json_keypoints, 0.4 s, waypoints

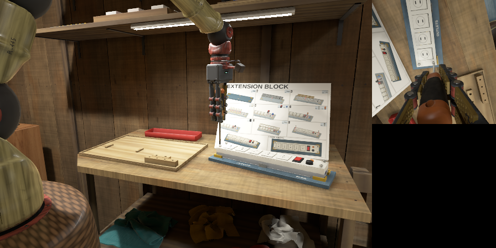R 696 -48 966, 0 0 -100, -100 3 0, 27. Base. Camera -48 -530 1130, 74 64 -21, 65 -76 -2
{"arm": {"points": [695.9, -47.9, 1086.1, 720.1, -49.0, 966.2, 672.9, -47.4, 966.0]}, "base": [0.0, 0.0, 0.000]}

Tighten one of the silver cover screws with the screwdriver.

{"arm": {"points": [696.6, -49.2, 1086.6, 706.1, -44.2, 966.7, 688.3, -53.4, 966.5]}, "base": [0.0, -0.1, 0.000]}
